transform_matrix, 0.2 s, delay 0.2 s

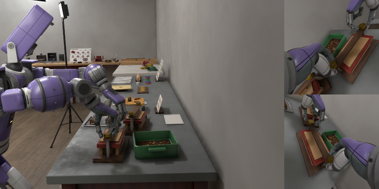R 534 -260 119, -1 0 -100, 84 54 -1, 32, tips 15 23 124, 23 70 126, 6 70 125, -10 40 66. L 550 -52 119, 0 1 -100, -88 48 1, 32, tips 15 -23 124, 24 -71 126, 6 -71 126, -10 -40 66. Base. Camera 678 -1327 490, 0 98 -20, 100 0 -3
right matrix: -0.537 0.843 -0.014 0.534 0.843 0.537 0.002 -0.260 0.009 -0.011 -1.000 0.119; gripper: 0.032; thumb: 0.015 0.023 0.124; index: 0.023 0.070 0.126; middle: 0.006 0.070 0.125; ring: -0.010 0.040 0.066
left matrix: -0.475 -0.880 -0.003 0.550 -0.880 0.475 0.011 -0.052 -0.008 0.008 -1.000 0.119; gripper: 0.032; thumb: 0.015 -0.023 0.124; index: 0.024 -0.071 0.126; middle: 0.006 -0.071 0.126; ring: -0.010 -0.040 0.066
base: 0.000 0.000 0.000

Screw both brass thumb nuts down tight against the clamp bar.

right matrix: -0.909 0.417 -0.019 0.534 0.417 0.909 -0.007 -0.260 0.014 -0.014 -1.000 0.119; gripper: 0.019; thumb: 0.015 0.030 0.124; index: 0.024 0.062 0.126; middle: 0.006 0.064 0.125; ring: -0.010 0.040 0.065
left matrix: 0.081 -0.997 -0.007 0.550 -0.997 -0.081 0.004 -0.053 -0.004 0.007 -1.000 0.119; gripper: 0.022; thumb: 0.015 -0.027 0.124; index: 0.024 -0.065 0.126; middle: 0.006 -0.066 0.126; ring: -0.010 -0.041 0.065
